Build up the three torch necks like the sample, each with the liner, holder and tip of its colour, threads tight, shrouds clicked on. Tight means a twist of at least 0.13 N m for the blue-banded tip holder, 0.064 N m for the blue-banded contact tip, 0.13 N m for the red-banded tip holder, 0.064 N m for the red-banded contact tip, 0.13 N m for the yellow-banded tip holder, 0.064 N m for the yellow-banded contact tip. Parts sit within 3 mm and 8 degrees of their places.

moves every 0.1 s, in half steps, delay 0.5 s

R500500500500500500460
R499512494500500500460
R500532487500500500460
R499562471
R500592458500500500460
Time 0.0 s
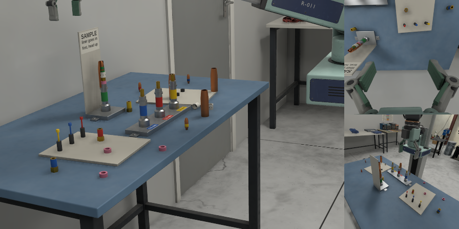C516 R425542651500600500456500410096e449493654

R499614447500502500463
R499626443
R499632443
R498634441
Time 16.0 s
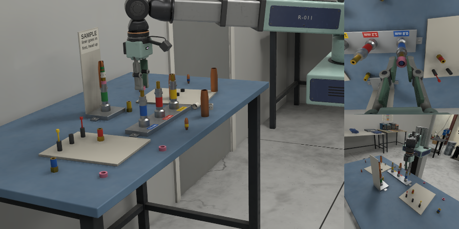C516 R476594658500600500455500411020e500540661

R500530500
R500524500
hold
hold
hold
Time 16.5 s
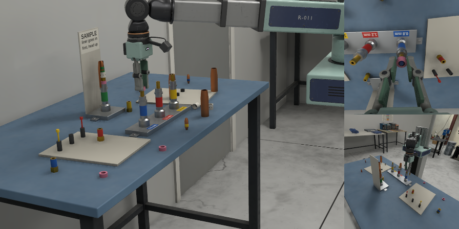C516 R476596658500600500455500411020e500542661

R500502500500500500513
hold
hold
hold
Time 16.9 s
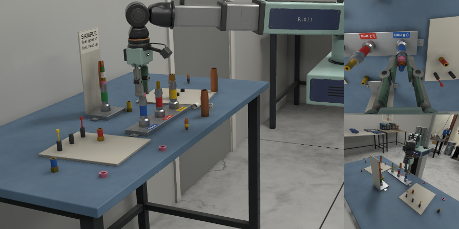C516 R476599658500600500455500411020e500544661

hold
hold
R500488500
R500474500
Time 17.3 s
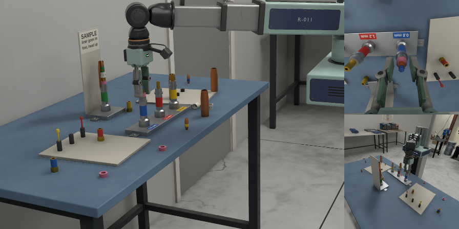C516 R476600658500600500455500411033e500545661

R500458500
R498448496
R488446484500494500500
R474448466500488500497
R454464438500476500500
R436482413500466500500
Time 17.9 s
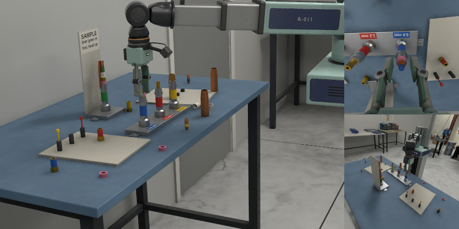C516 R476597658500600500455500411033e500542661

R426502398500454500500
R421514392500442500500
R420524390500430500500
R419528388500416500500
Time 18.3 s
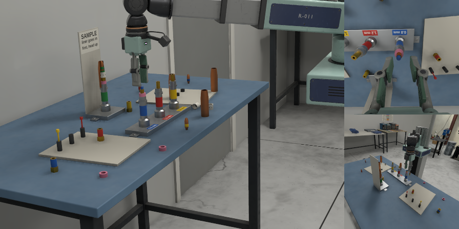C516 R472588654500600500460500408030e497535657

R420532390500406500500
R420532390500398500500
R422530389498394501500
R420532390498394501500
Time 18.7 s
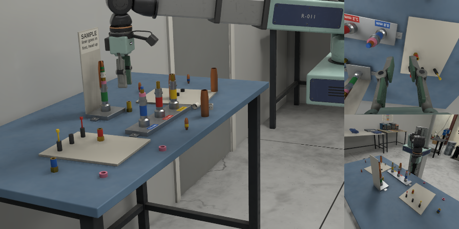C516 R461588639500600500484500401030e484535642

R420534390498400501500
R421536392500408500500
R422540391500422500500
R424544395500434500500
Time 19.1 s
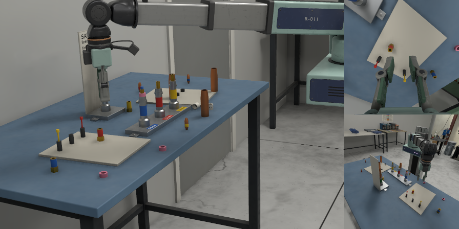C516 R448593621500600501537501407030e470539626

R430552403500448500500
R439556416498462501500
R455556440498474501500
R472550460498482501500
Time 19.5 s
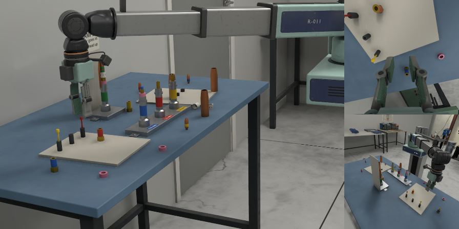C516 R433600601500600500583500445030e456544609

R487534482
hold
hold
hold
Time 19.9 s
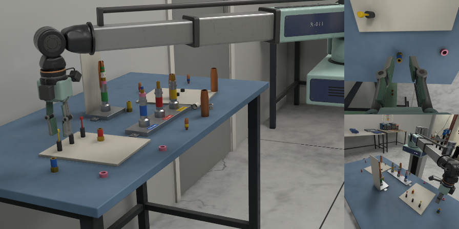C516 R424607587500600500594500466030e446552596

R500500500
hold
R500508500
R500522500
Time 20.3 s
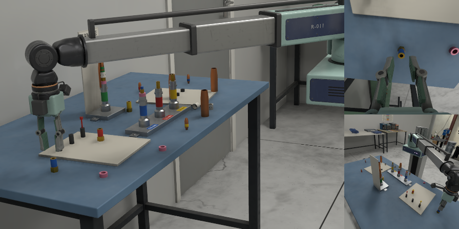C516 R421613584500600500596500472030e444556594

R498534501
R498538501
R500534500
R500532500
R500530500
R500526500
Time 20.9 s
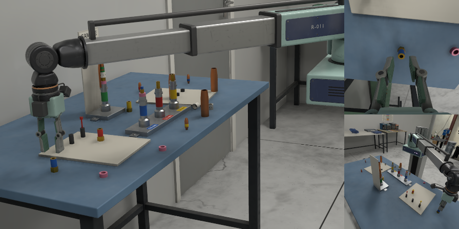C516 R421615584500600500596500472030e444559594

R500518500
hold
hold
R500500500500500500478
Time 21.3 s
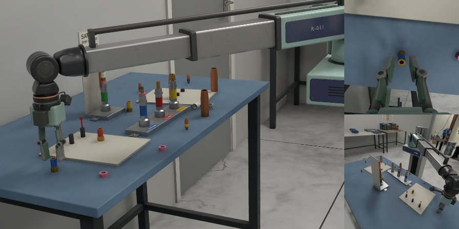C516 R421621584500600500596500472030e444564594

hold
hold
hold
hold
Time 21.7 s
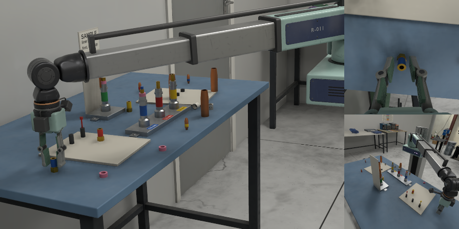C516 R421624584500600500596500472030e444566594

hold
hold
hold
R500482500
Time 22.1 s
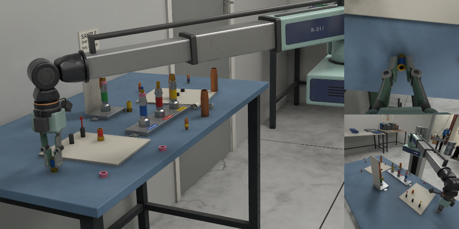C516 R421624584500600500596500472015e444566594

R502464504500498500500
R513444518500492500500
R527434538500484500500
R546432562500474500500
R560434582500466500500
R571440595500454500500
R576446601500440500500
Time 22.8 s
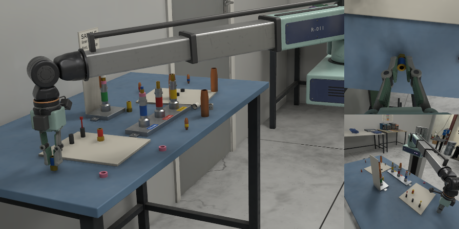C516 R422619584500600500596500473015e444561594

R578448605502426499500
R578450605502414499500
R576450605502406499500
R576448605500398500500
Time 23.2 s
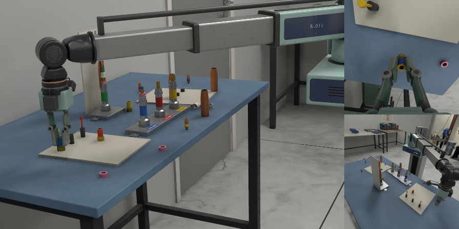C516 R429609594500600500599500487015e453552606

R578450605500396500500
R578450605500396500500
R578450605502402499500
R576452605502410499500
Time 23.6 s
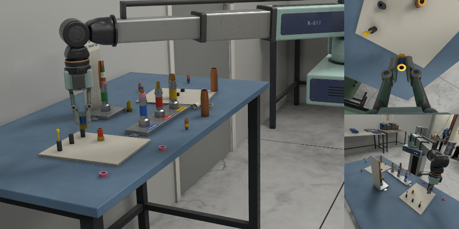C516 R441601611500600500596500529015e466544621

R576454605500424500500
R579460606500436500500
R577472603500450500500
R570486593502462499500
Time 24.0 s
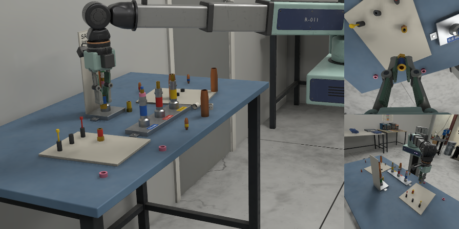C516 R454592629500600500564500577015e479537637

R553506572502474499500
R534520548502482499500
R517520525
hold
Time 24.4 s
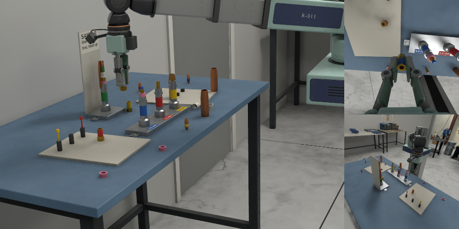C516 R466585646500600499527501596015e492532653

R502504504
hold
hold
R500506500
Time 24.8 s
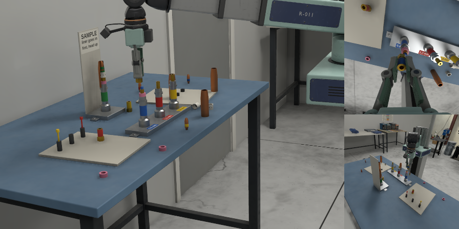C516 R475586657500600500511500599015e500533661

R500512500
R500518500
R500520500
R500518500
R500516500
